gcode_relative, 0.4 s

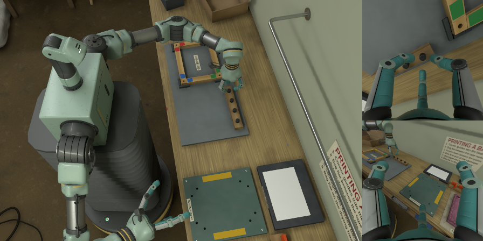R 357 -382 285, 73 64 -25, 53 -76 -38, 142, tips 0 -82 147, 71 41 147, -71 41 147. L 585 237 67, 0 0 -100, -18 98 0, 38, tips 0 26 147, 23 -14 147, -24 -14 147. Base. Camera 465 -700 1347, -6 51 -86, 100 2 -6

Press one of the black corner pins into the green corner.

T2 G91 G1 X0.0 Y0.7 Z-16.4 A0.0 B0.0 C0.0 S22.4
T2 M100 (thumb) 0.0 -3.8 -1.3
T2 M100 (index) -2.8 2.3 -1.2
T2 M100 (middle) 3.8 2.7 -1.7
